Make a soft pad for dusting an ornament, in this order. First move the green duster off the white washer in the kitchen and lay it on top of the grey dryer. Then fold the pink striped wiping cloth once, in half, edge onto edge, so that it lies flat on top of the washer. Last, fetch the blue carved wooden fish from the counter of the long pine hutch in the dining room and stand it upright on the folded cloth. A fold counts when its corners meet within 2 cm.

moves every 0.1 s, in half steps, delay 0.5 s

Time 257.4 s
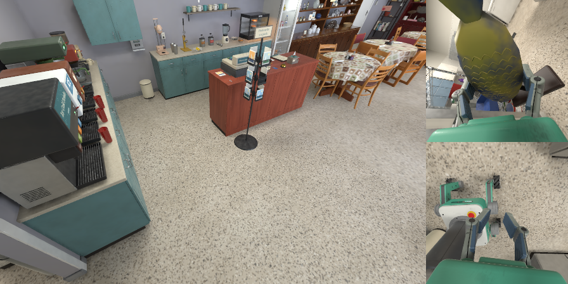C543 R000856085500600500466500594028e000735092 L000766000420522444479576561083e000671000

B541501502
B545501502
B550501503
B553501503
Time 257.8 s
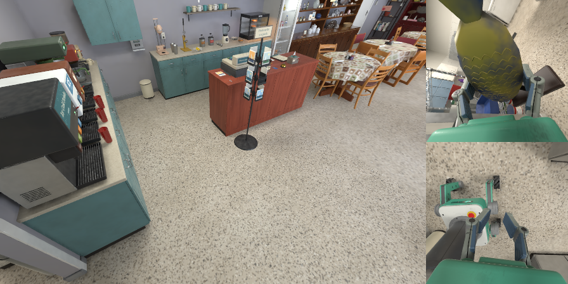C543 R000856079500600500466500594028e000735085 L000766000420522444479576561083e000671000

B557501504
B561501504
B564501504
B567501504
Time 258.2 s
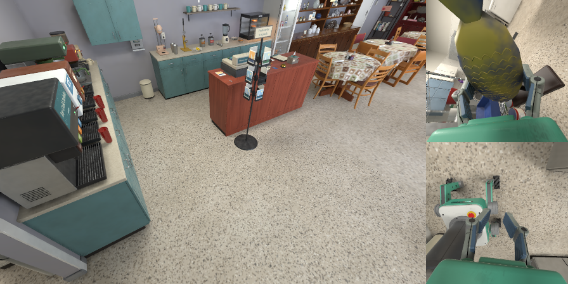C543 R000856070500600500465500594028e000735076 L000766000421522444478576561083e000671000

B570501504
B572502504
B574502504
B575502504
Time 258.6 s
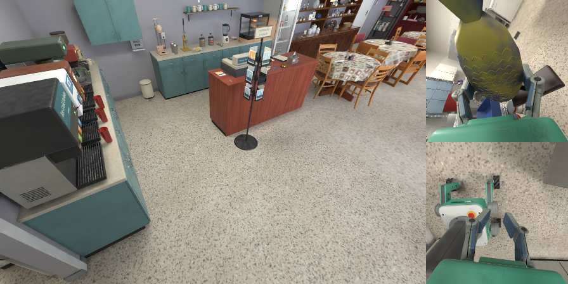C543 R000856053500600500464500593028e000735056 L000766000421522443478576561083e000671000

B576501504
B577501504
B577501505
B578502505
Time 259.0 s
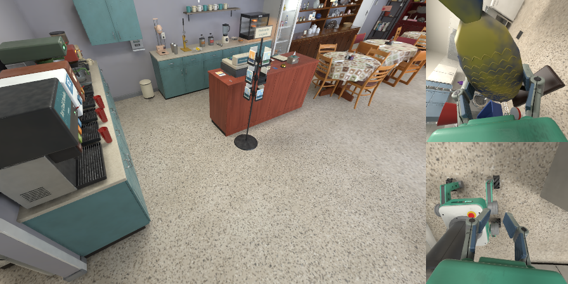C543 R000856034500600500463500593028e000735036 L000766000422523442477576560083e000671000

B577502504
B576502504
B574501504
B572501504
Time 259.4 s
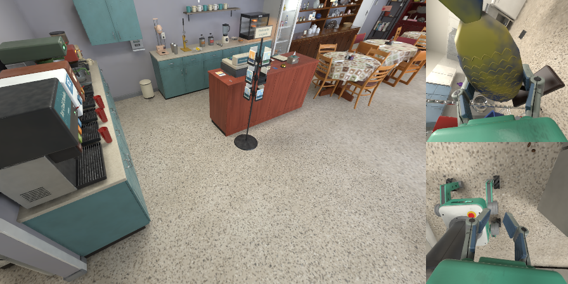C543 R000856016500600500462500592028e000735020 L000766000423523441476576560083e000671000

B570501504
B567502504
B565502504
B562502504
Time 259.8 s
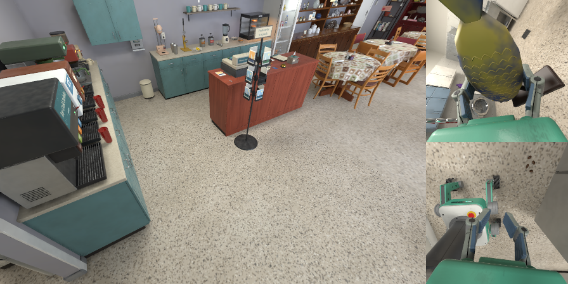C543 R000856000500600500461500592028e000735000 L000766000423523440475576560083e000671000

B558501504
B554501503
B550501503
B546501502
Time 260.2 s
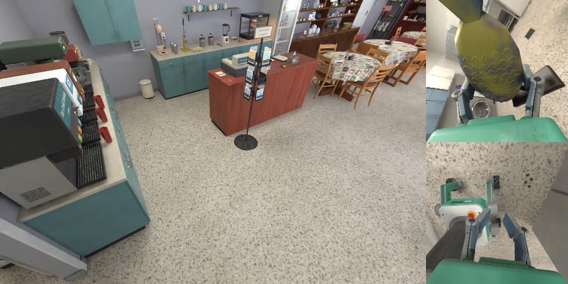C543 R000856000500600500460500591028e000735000 L000766000424523439475576560083e000671000

B541500502
B536500502
B531501502
B526501502
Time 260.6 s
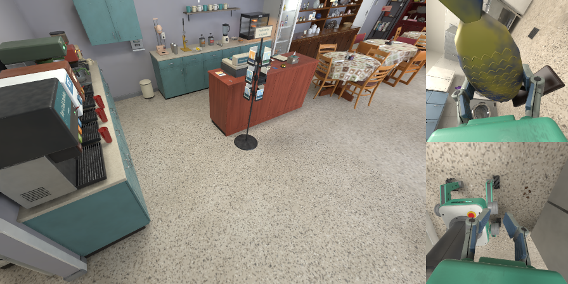C543 R000856000500600500459500591028e000735000 L000766000425523438474576559083e000671000

B521500501
B515500501
B509500501
B504500500
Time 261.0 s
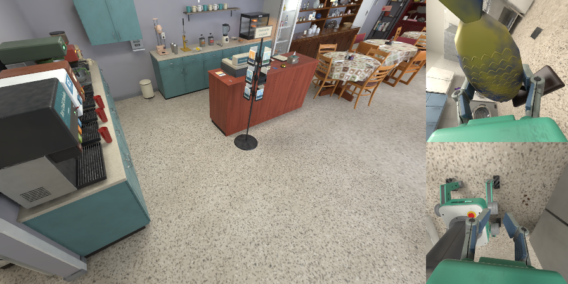C543 R000856000500600500458500591028e000735000 L000766000425523438474576559083e000671000

B504500500
B507500501
B514500502
B520500503
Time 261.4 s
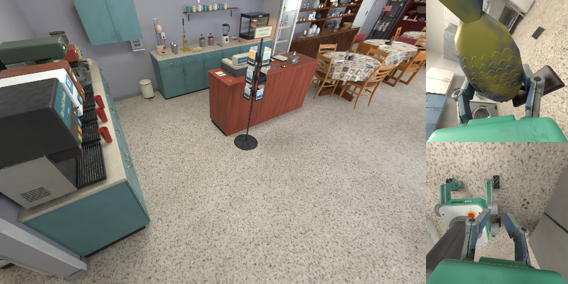C543 R000856000500600500458500591028e000735000 L000766000425523437474576559083e000671000

B526500504
B532499506
B538499506
B543499507
